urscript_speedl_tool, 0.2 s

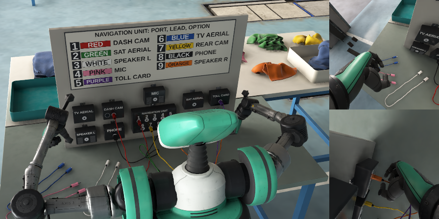R 300 1208 1605, -87 47 17, 49 87 10, 10, tips 17 29 106, 17 65 108, 7 43 73, -10 40 65, -21 39 58. L -356 1026 1239, 37 91 21, 88 -26 -40, 12, tips 17 -28 107, 17 -66 108, 6 -44 75, -10 -40 66, -22 -39 59. Base. Camera 1272, 2 57 82, 100 -3 0

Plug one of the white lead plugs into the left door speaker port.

speedl(in_tool([-0.053, -0.002, -0.032, 0.00, 0.33, -0.01]), a=5) # right
rq_move(229) # right
set_thumb([0.000, 0.000, 0.000]) # right
set_index([0.000, 0.000, 0.000]) # right
set_middle([0.000, 0.000, 0.000]) # right
set_ring([0.000, 0.000, 0.000]) # right
set_little([0.000, 0.000, 0.000]) # right
speedl(in_tool([0.000, 0.000, 0.000, 0.00, 0.00, 0.00]), a=5) # left
rq_move(224) # left
set_thumb([0.000, 0.000, 0.000]) # left
set_index([0.000, 0.000, 0.000]) # left
set_middle([0.000, 0.000, 0.000]) # left
set_ring([0.000, 0.000, 0.000]) # left
set_little([0.000, 0.000, 0.000]) # left
set_base([0.000, 0.000, 0.00])
